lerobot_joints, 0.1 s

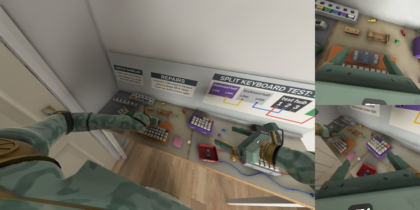R joints 14 59 -28 128 -130 50 -21, 423 -178 174, 51 64 -58, 78 -62 0, 110. L joints 42 46 -74 117 29 -84 -78, 471 192 66, 70 0 -71, 1 -100 0, 98. Torso joints 413. Base. Head 21 47. Camera 117 28 598, 64 24 -73, 36 -93 0
{"right_j1.pos": 13.5, "right_j2.pos": 58.6, "right_j3.pos": -27.6, "right_j4.pos": 127.8, "right_j5.pos": -130.2, "right_j6.pos": 49.6, "right_j7.pos": -21.2, "right_grip.pos": 100, "left_j1.pos": 41.6, "left_j2.pos": 46.0, "left_j3.pos": -74.0, "left_j4.pos": 116.9, "left_j5.pos": 29.2, "left_j6.pos": -84.2, "left_j7.pos": -78.0, "left_grip.pos": 89, "t1.pos": 413.4, "forward.pos": 0.0, "left.pos": 0.0, "turn_left.pos": 0.0, "pan.pos": 20.8, "tilt.pos": 47.0}

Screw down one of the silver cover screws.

{"right_j1.pos": 13.6, "right_j2.pos": 58.5, "right_j3.pos": -27.6, "right_j4.pos": 127.7, "right_j5.pos": -130.2, "right_j6.pos": 49.7, "right_j7.pos": -21.2, "right_grip.pos": 100, "left_j1.pos": 42.1, "left_j2.pos": 46.1, "left_j3.pos": -71.8, "left_j4.pos": 116.5, "left_j5.pos": 35.4, "left_j6.pos": -85.0, "left_j7.pos": -76.2, "left_grip.pos": 53, "t1.pos": 413.4, "forward.pos": 0.0, "left.pos": -0.1, "turn_left.pos": 0.0, "pan.pos": 20.7, "tilt.pos": 47.0}
